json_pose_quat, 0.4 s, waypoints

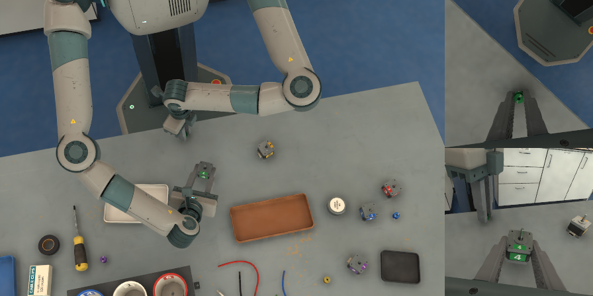R 533 -14 857, -75 43 -50, 50 86 0, 41. L 376 -37 816, 0 0 -100, -71 70 0, 17. Base. Camera 1046 -112 2270, -37 11 -92, 30 95 0
{"right": {"position": [0.533, -0.014, 0.857], "rotation": [0.481, -0.227, -0.837, -0.129], "gripper": 0.041}, "left": {"position": [0.376, -0.037, 0.816], "rotation": [0.001, -0.385, 0.923, 0.002], "gripper": 0.017}, "base": [0.000, 0.000, 0.000]}

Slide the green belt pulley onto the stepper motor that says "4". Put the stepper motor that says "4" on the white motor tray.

{"right": {"position": [0.527, -0.038, 0.929], "rotation": [0.441, -0.406, -0.765, -0.234], "gripper": 0.031}, "left": {"position": [0.376, -0.038, 0.877], "gripper": 0.000}}
